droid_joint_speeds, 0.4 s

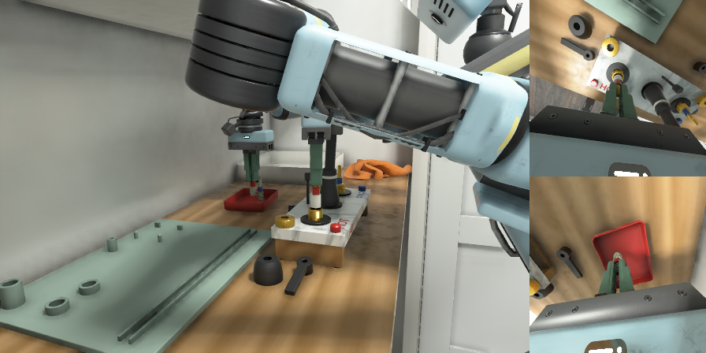R joints 128 16 -92 60 96 -94 -49, 638 -119 84, 0 0 -100, 100 6 0, 7. L joints 140 32 -88 121 -70 92 -73, 387 99 144, 1 1 -100, 31 -95 -1, 7. Torso joints 359. Base. Camera 179 714 287, 44 -87 -21, -89 -44 -3

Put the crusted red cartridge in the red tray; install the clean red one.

[-0.02, 0.00, 0.00, 0.00, -0.01, 0.01, 0.00, 1.00, -0.02, 0.00, -0.01, 0.00, -0.03, -0.01, 0.00, 1.00, 0.000, 0.000, 0.000, 0.000]
